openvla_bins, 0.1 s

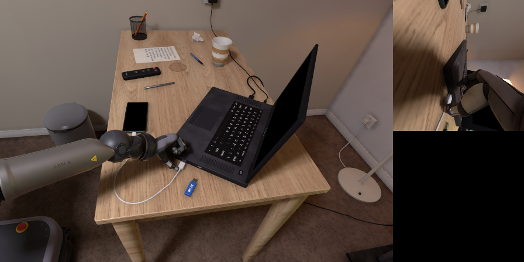R -43 77 629, 56 66 50, 44 -75 50, 33, tips 12 9 105, 10 72 105, 5 37 58, -8 35 51. Camera 522, 7 -71 -71

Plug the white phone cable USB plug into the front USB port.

128 128 128 128 128 128 54 128 130 128 128 126 128 128 128 127 128 128 128
